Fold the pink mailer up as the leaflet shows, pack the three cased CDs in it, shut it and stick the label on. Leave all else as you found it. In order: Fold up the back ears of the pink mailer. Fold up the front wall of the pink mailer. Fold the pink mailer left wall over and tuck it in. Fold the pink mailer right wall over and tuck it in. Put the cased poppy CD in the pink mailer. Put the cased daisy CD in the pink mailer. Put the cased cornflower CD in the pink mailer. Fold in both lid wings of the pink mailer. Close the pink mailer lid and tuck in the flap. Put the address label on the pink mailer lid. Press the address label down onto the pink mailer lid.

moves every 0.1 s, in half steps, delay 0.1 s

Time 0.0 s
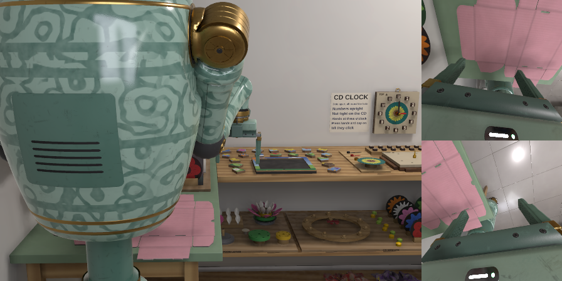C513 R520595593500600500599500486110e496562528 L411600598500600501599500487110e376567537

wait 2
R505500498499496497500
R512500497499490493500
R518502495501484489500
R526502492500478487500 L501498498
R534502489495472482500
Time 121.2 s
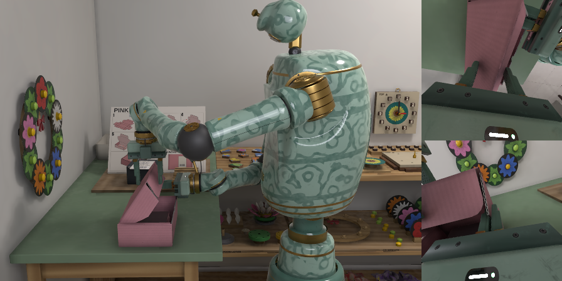C513 R448620616400505504504502600002e554617666 L452609588502600500600498499056e490563528

R502498501 L492512498500500504489
L487516499
R501496498499498502500 L487516499
hold
R503496499 L496506498500498500500
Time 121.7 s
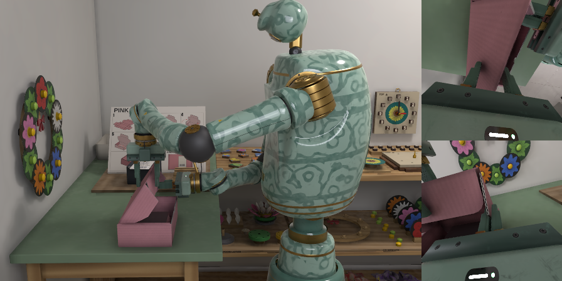C513 R449620617400505501501499600002e554617668 L450611588500600500600500499045e491565529

L499504497
hold
R503496499497498503522
hold
L499502497
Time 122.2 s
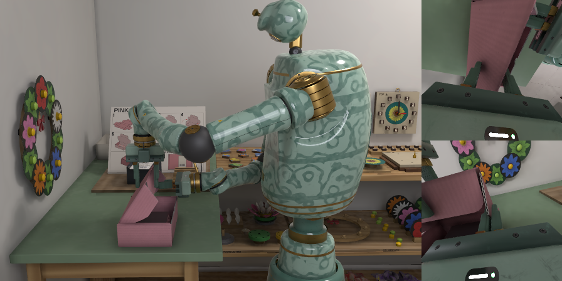C513 R449620616400505501501499600007e554617668 L450611588500600500600500499045e491565529

R500502500499500502500
R504502502
R528498502
R555498501
R570498501
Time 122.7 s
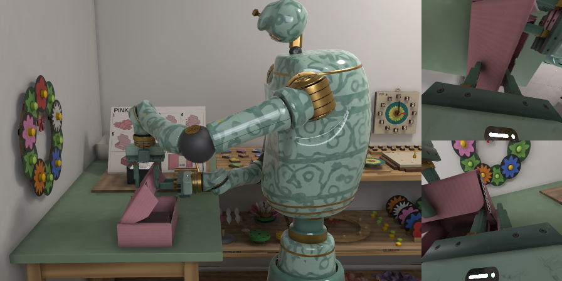C513 R451619616400503500500501600024e556617669 L450611588500600500600500499045e491565529

R566496510503502499500e548502520 L502504496499500502503
R536490552512508492500e535498534 L510510498500500504500
R504482597526514486500e522494548 L521518498500500509503
R488480618533516482500e510492551 L528526497500498513500
R486482617533518480500e503492546 L529530498501500518500
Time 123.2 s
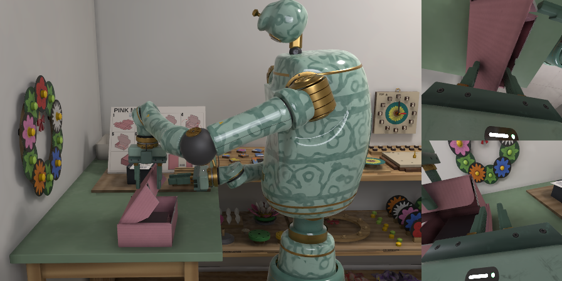C513 R463617627401509506505491599024e567617676 L451613588496600500600504499052e492567527

R481488599537520477500e489496519 L529532498500500520500
R474492581542524475500e475502493 L528534497500500520505
R465498566547526473500 L525534498501500518500
R463502556548526472500 L522534499502500514500
R463502551548524472500 L518530499502500510500
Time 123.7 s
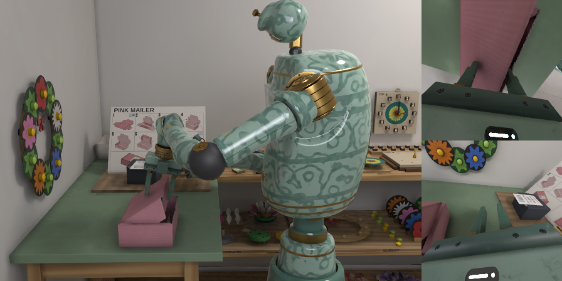C513 R457615651407523530517454587024e563616680 L458620588477597500597523499058e497575521

R466500550548524472500 L516528499501500507512
R466498550546526471500 L516526499498500508500
R466498550546526473500 L518524499499500506515
R466496550547526473500e437488480 L524518500501498487500
R469496549548524472500 L525514498500498467500
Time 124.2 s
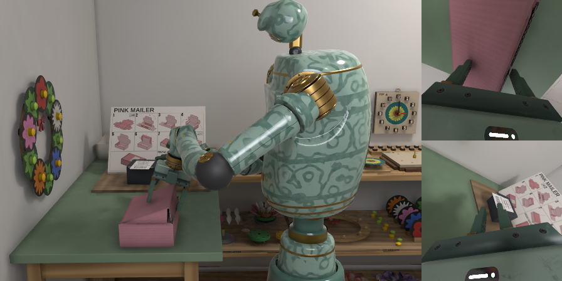C513 R448615665425526561516418555024e549616670 L462627588468595500595532499087e501580519

R467500549546524471500 L516510499499500460500
R468510545543522474503 L509508500500500461500
R474542538529514485500 L504508500500500471500
R479572532511506494500 L503512499501500483500
R486556520 L503510499
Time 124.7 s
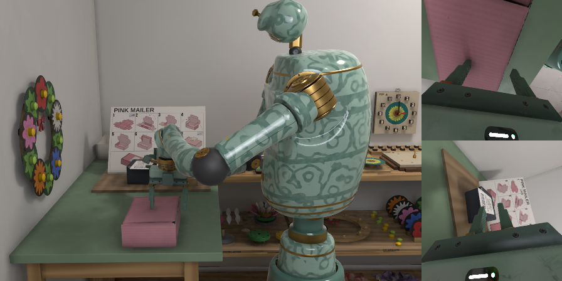C513 R439618678444513582502401517027e534612667 L465629588496600500600504499086e498577523

R495522506 L503498499
R501502498 L503462499
L498424499
L485414495498500499500e476450500
L466430489498500499460
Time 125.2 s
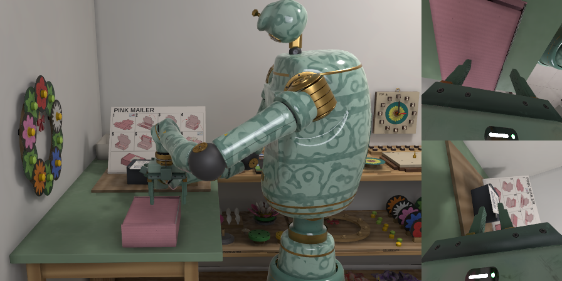C513 R438625680444512582502401516027e533611667 L465622588499600501600501499086e496573522

L439458481501500498460
L415482474501500498460
L403492471500500500460
L408492471499500502464
L443494480
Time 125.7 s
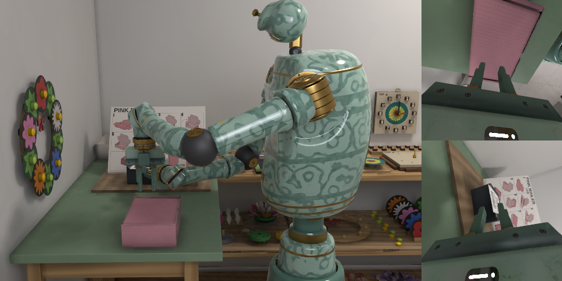C513 R438625680444512582502401516027e533611667 L448612582501600500600499499015e492566526

L479498493
hold
hold
hold
hold
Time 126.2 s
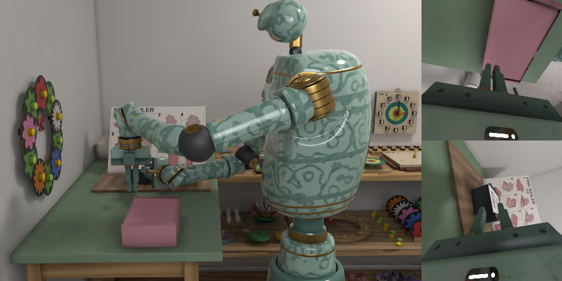C513 R438625680444512582502401516027e533611667 L440611580500600500600500499007e491564528

hold
hold
L504498502
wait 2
R492502523 L503498499
R483504543
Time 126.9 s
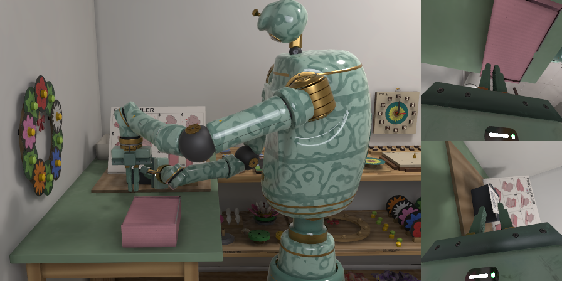C513 R438625680444513582502401516027e533611667 L441611580500600500600500499007e491564528

R476502546
R478502538501500498500
R487498523
R497498507
hold
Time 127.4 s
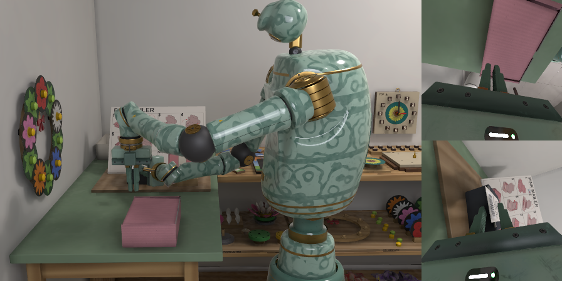C513 R433626690445512582502401516027e530609672 L441611580500600500600500499007e491564528

R500500500500500500473
hold
hold
hold
hold
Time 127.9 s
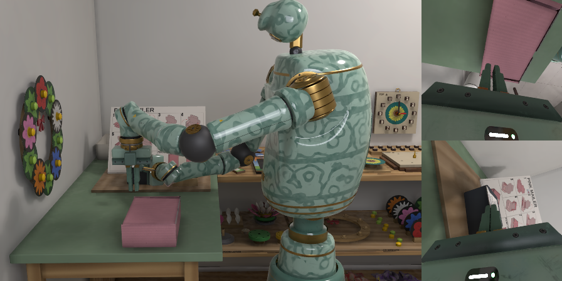C513 R433625690445512583502401515000e529609672 L441611580500600500600500499007e491564528

hold
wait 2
R499482484
R499458464e494500489
R498436433497496501500
R500434419499490502500 L501498498
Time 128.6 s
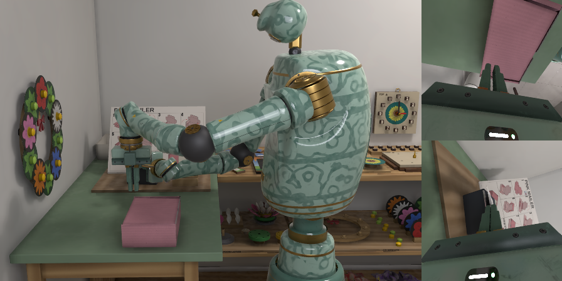C513 R432620685444512582501401516000e529609671 L441611580500600500600500499007e491564528

R510456410499472502500
R522482404500452500500
R529498403500440500500e547514561
R533502400502438501500e538506570
R535504400501438503500
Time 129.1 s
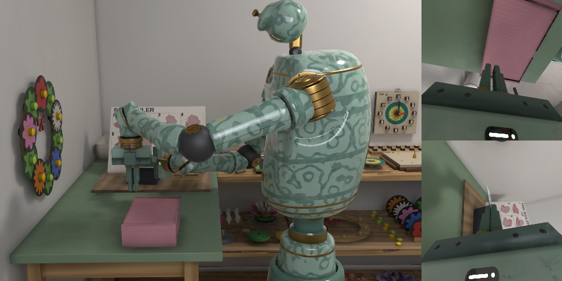C513 R436612660419513557496401516000e535612673 L441611580500600500600500499007e491564528

R536504398499438502500
R539504397500436500500
R540502398500436500500
R543502397500436500500e486474560
R543504397500438500500e476470553
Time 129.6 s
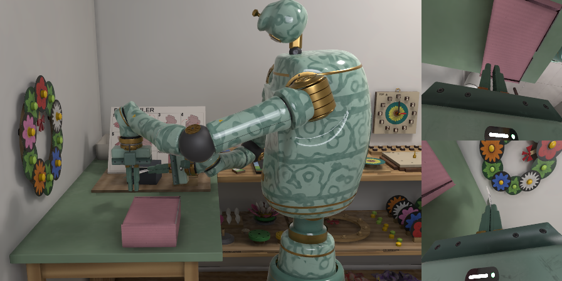C513 R446613633401512505489401511000e540610689 L441611580500600500600500499007e491564528

R545504397500438500500
R547504398500436500500
R549504399500436500500
R549506404500438500500
R540522428500452500500
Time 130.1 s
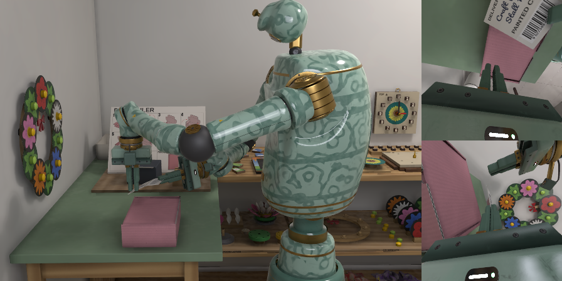C513 R456613608411512456485401504000e532603699 L441611580500600500600500499007e491564528

R529536456500470500500e487494499
R516528479500486500500
hold
hold
hold
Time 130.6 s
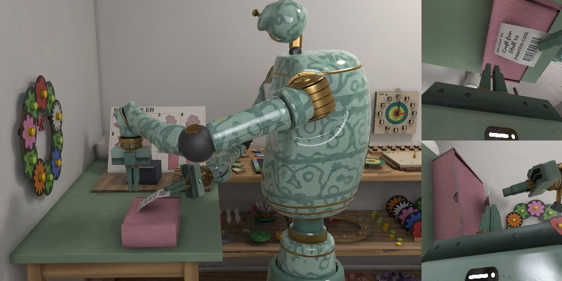C513 R462619597424512436484401501000e529601699 L441611580500600500600500499007e491564528

R502510501 L507522536
R503520499 L512548569
R502524501 L513570572
R502524501 L508572550
R504520500 L506556525
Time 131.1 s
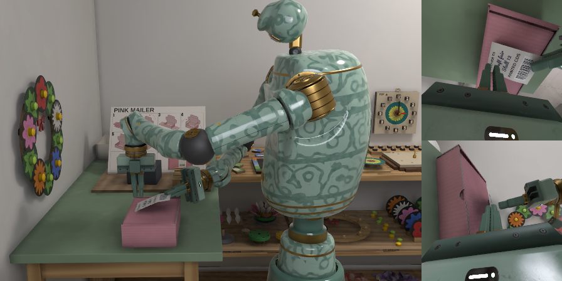C513 R462623597424512436484401501000e531603698 L443622592500600500600500499007e491569537

R503514499 L503532508
R503506499 L502518501
L502516501
L500510500
hold
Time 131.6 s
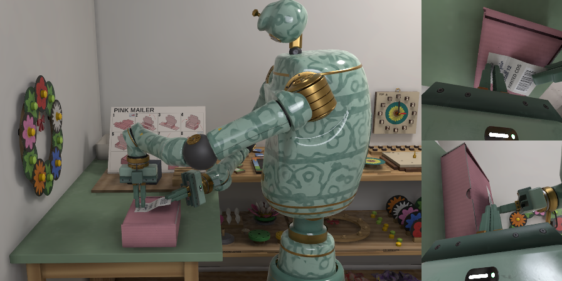C513 R463625597424512436484401500000e532604697 L443629594500600500600500499007e492573541

hold
R500496500500500500512 L500508500
R500494500 L500512500
R502492501
R505492504
R522494519
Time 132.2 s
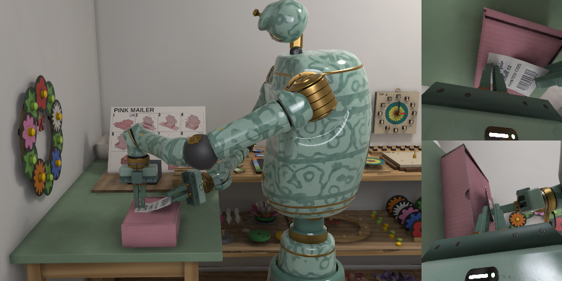C513 R463624597424512437484401500012e532604697 L443629594499600500600501499006e492573541

R541494536
R544490553e535484553
R534484564e532474561
R516474580e527458572
R498466596e523444579 L502510501
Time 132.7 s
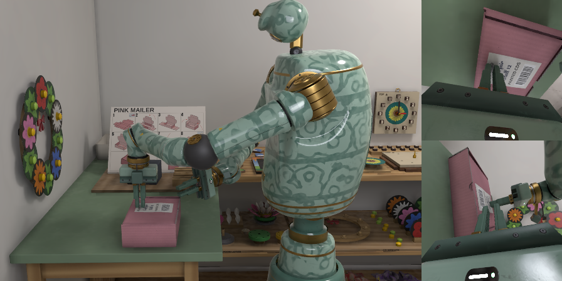C513 R472622608424512436484401500012e539600708 L443629594499600500600501499006e492573541

R486462606e524432582 L502498501
R485462605498502499538e528428574 L506486501
R485462605e531426567 L530484501
R485466599 L552494497
R491480562 L543514498
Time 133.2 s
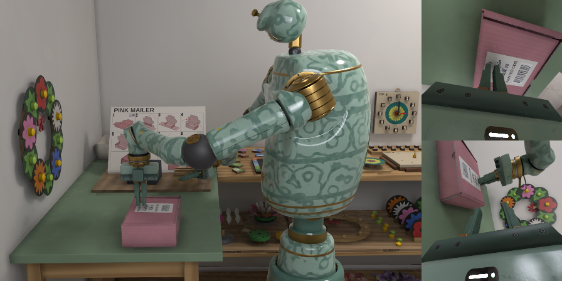C513 R470612635423512437484401501050e546582729 L445627594499600500600501499007e492573539

L516524499
L503520499
L500510500
L500498500
L504486500
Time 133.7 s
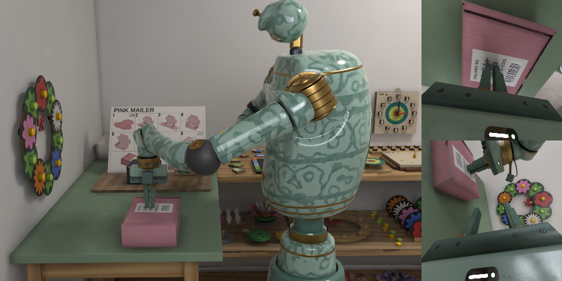C513 R469609643423512437484401501050e549577733 L450630594499600500600501499007e494575536

L529484498
L554494498
L542512500
L515524500
L502520501
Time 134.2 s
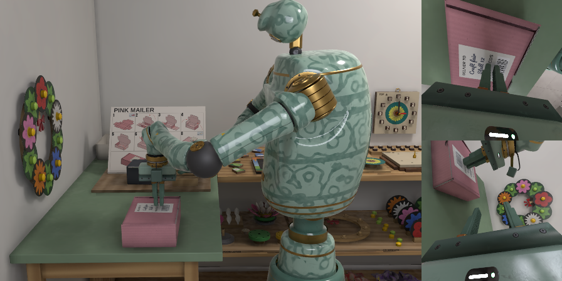C513 R469609643423512437484401501050e549577733 L457628594499600500600501499007e495576532

L502510501e506512505
L500498500
L504486500
L529484500
L553494500
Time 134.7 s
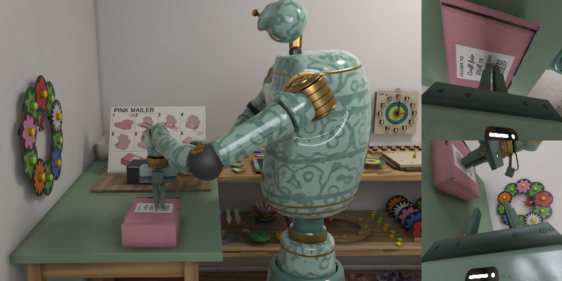C513 R469610643423512437484401501050e549577733 L458629594500600500600500499007e495577532

L542512500
L516524499
L502520501
L500508500
L500496500
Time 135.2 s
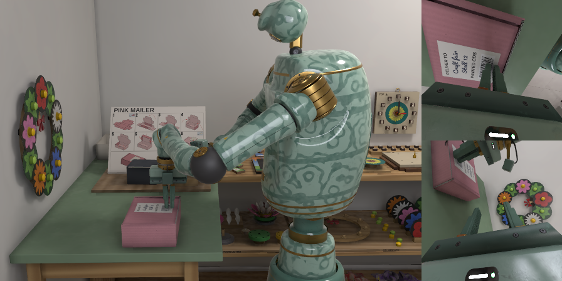C513 R469609643423512437484401501050e549577733 L465630594499600500600501499007e497579529

L500476500
R500498500 L500436496
L499408482500500500540
L500422447500500500540
L499448411500500500523e514468423
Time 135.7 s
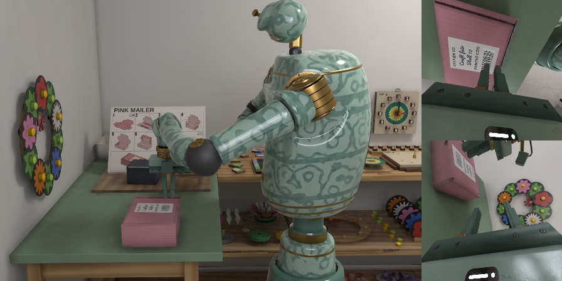C513 R469609643423512437484401501050e549577733 L465619592499600500600501499027e494571526

L500464390e528480410
L501470384499500497500e538480407
L499472383e544478410
L498474389
L499484429
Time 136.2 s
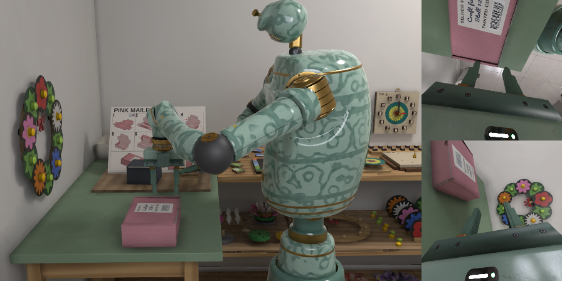C513 R469609643423512437484401501050e549577733 L465608565499600500600501499050e501564503

L502492472
hold
hold
hold
hold
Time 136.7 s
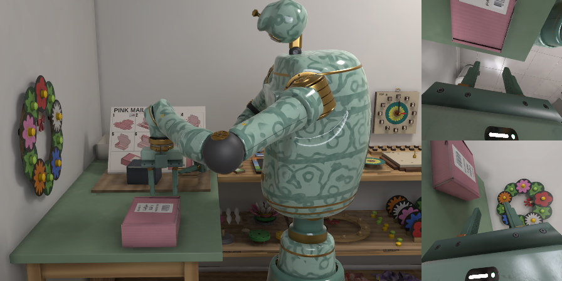C513 R469609643423512437484401501050e549577733 L465606556500600500600500499050e505562497

hold
hold
hold
hold
hold
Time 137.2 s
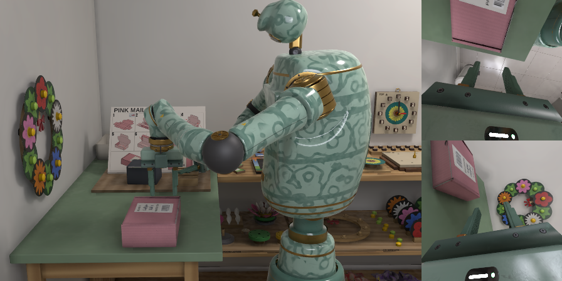C513 R469609643423512437484401501050e549577733 L465606556500600500600500499050e505562497

hold
hold
hold
hold
hold
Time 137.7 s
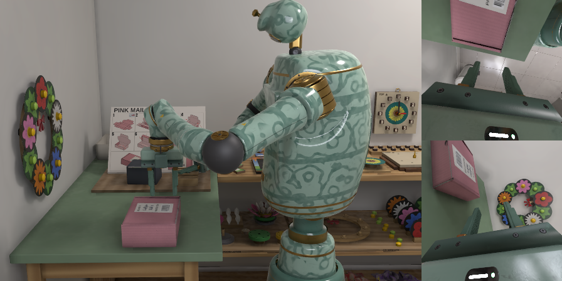C513 R469609643423512437484401501050e549577733 L465606556500600500600500499050e505562497

done
